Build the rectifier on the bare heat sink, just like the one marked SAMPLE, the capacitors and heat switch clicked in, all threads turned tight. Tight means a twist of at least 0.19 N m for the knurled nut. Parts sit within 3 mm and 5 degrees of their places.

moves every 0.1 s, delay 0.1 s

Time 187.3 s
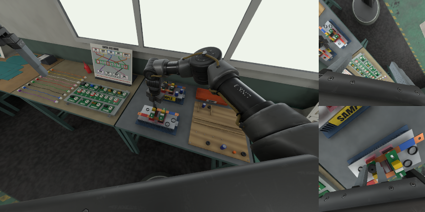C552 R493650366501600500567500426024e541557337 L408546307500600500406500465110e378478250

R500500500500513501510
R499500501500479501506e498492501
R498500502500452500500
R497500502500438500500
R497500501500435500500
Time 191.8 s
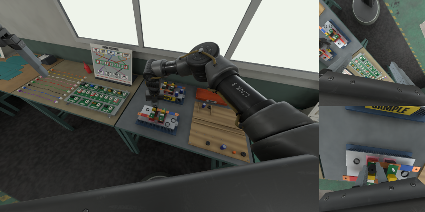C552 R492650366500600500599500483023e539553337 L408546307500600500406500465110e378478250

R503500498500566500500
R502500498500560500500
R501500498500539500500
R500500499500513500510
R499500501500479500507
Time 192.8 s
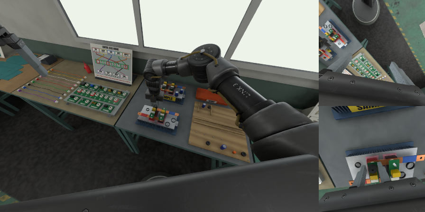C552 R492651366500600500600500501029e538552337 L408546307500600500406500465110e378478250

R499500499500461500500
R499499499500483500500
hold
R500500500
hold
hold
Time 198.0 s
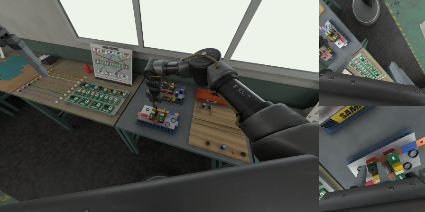C552 R492651366500600500595500468030e539554337 L408546307500600500406500465110e378478250

R497499499500440500500
R499499499500460500500
R500500500500487500487
R502500501500522500500
R502501500500548501500
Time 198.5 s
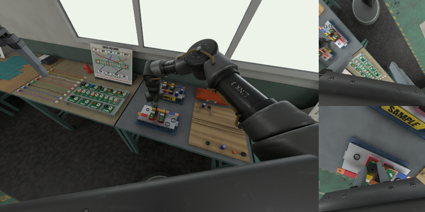C552 R492651366500600500595500531030e537551336 L408546307500600500406500465110e378478250

R503500500500562501500
R503500499500565501500
R503500499500565500500e506513502
R502500498500561500500
R501500499500541500500
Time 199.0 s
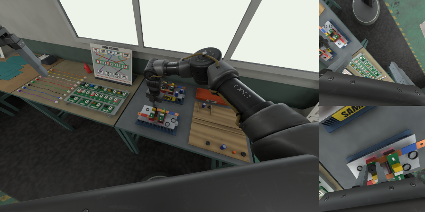C552 R493650366500600500575500433023e541558337 L408546307500600500406500465110e378478250

R500500500500513500510
R499500501500478500507
R498500502500452500500
R497500501500438500500
R497500501500435500500
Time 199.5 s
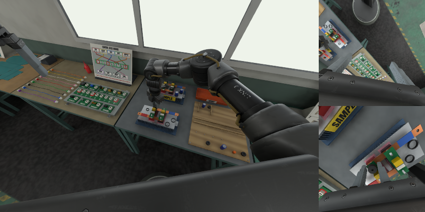C552 R493651366500600500585500447030e540556337 L408546307500600500406500465110e378478250

R497500500500435500500e490482498
R498500499500439500500
R499499499500460500500
R499499500500487500487
R501500500500522500500
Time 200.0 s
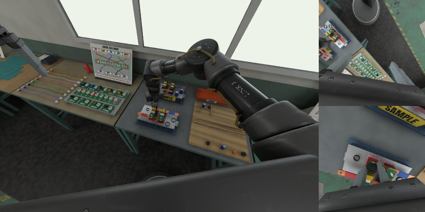C552 R491650366500600500594500534030e536549336 L408546307500600500406500465110e379478250

R503500500500548500500
R503501499500562501500
R503501499500566501500
R502501498500565501500
R502501498499561500504
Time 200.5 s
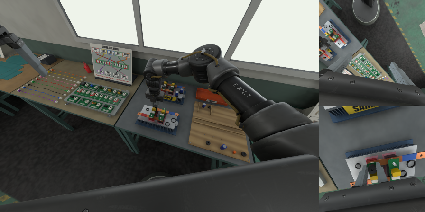C552 R493650366500600500587500451024e541557337 L408546307500600500406500465110e378478250

R501501498499540500500
R500501499500514500510
R498501500500480500506e497494499
R498500501500453500500
R497499502500439500500
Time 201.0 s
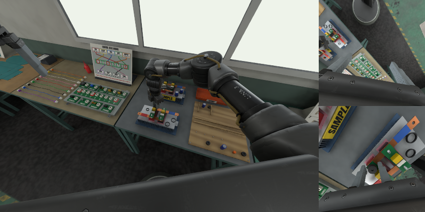C552 R493651366500600500572500430030e541557337 L408546307500600500406500465110e378478250

R498499501500435500500
R497499500500435500500e491483498
R498499500500439500500
R498500500500460500500
R499500500500484500500
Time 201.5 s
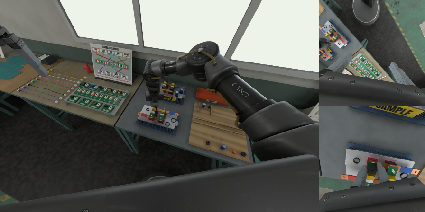C552 R492651366500600500596500529030e536550336 L408546307500600500406500465110e378478250

R500500500500497500500
hold
hold
R502500500500525500487
R503500500500550500500
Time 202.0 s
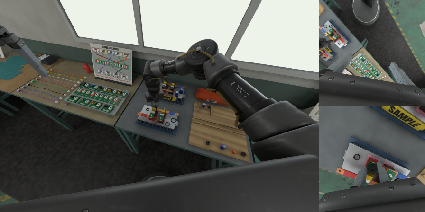C552 R491651366500600500597500526030e537551336 L408546307500600500406500465110e378478250

R504500500500564500500
R503500499500565500500
R503500498500565500500e508512501
R502500498500561500500
R501500499500540500500e503504500
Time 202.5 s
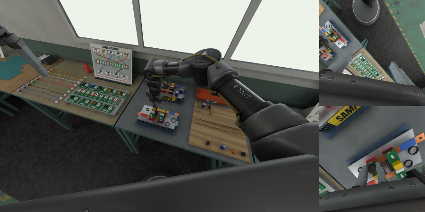C552 R493651366500600500567500426023e541558337 L408546307500600500406500465110e378478250

R500500500500513500510
R499500501500478500507
R498500502500452500500
R497500502500438500500
R497500500500435500500
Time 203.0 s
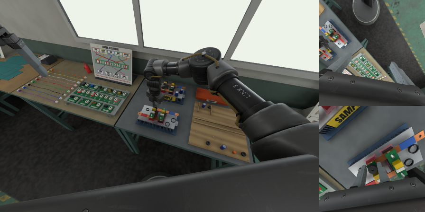C552 R493651366501600500590499457030e539555337 L408546307500600500406500465110e378478250

R497499500500435500500
R498499499500439500500e491482498
R498499500500460501500
R500500500500487501487
R501500500500522500500
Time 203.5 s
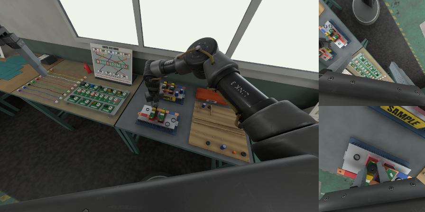C552 R492650366500600500594500534030e536549336 L408546307500600500406500465110e379478250

R503500500500548500500
R503500500500562500500
R503500499500565500500
R503500498500566500500
R502500498500562500500
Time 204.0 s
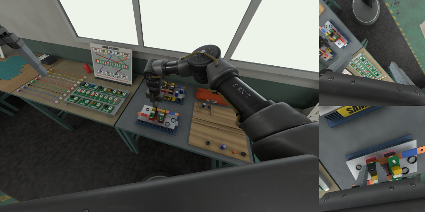C552 R493651366500600500581500441024e540556337 L408546307500600500406500465110e378478250

R501500499500540500500
R500500500500513501510
R499500501500478501506e498492501
R498500502500452500500
R497500502500438500500
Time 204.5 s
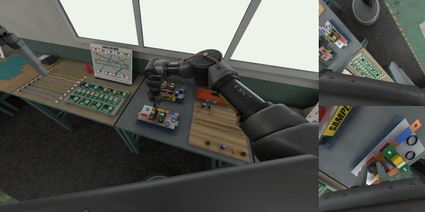C552 R493651366500600500579500438030e540556337 L408546307500600500406500465110e378478250

R497500501500435500500
R497499500500435500500
R498500499500439500500
R498500499500461500500
R499500500500487500487
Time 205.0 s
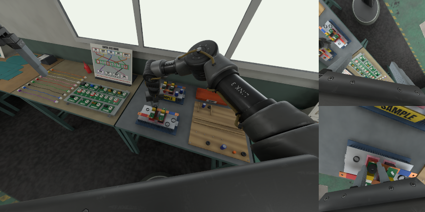C552 R491651366500600500594500533030e536550336 L408546307500600500406500465110e378478250

R501500500500522500500e503503501
R503500500500548500500 Le500500500
R503500500500562501500
R503500499500566500500
R503500498500566500500
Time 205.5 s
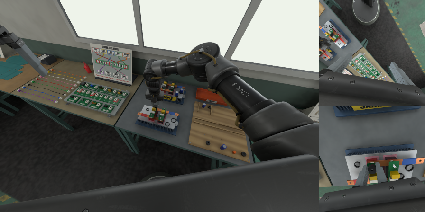C552 R492651366500600500592500461022e539554337 L408546307500600500406500465110e378478250

R502500498500561500500
R501500498500540500500
R500500499500513500510
R499500501500478500507
R498500501500452500500
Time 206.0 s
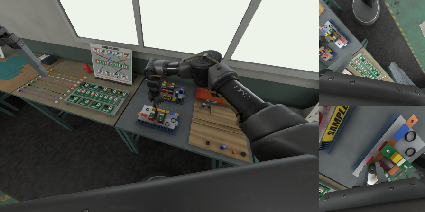C552 R493651366500600500565500424024e541558337 L408546307500600500406500465110e378478250

R497500502500438500500e491484499
R497500501500436500500
R497499500500436500500
R498499499500439500500
R498500500500459501500
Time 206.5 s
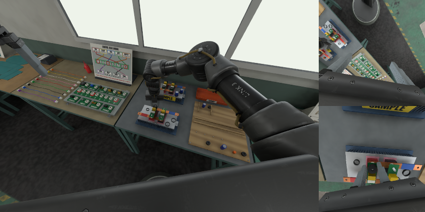C552 R492651366501600500598499521029e537550336 L408546307500600500406500465110e378478250

R499500500500487501488
R501500500500522500500
R503500500500548500500
R503500500500562500500e508514502
R503500499500566500500
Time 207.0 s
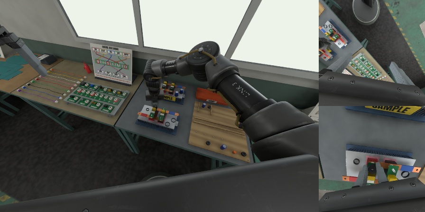C552 R492651366500600500599500483024e539553337 L408546307500600500406500465110e378478250

R503500498500566500500
R502500498500561500500
R501500498500540501500
R500500499500513501510
R499500501500478500506e496493500
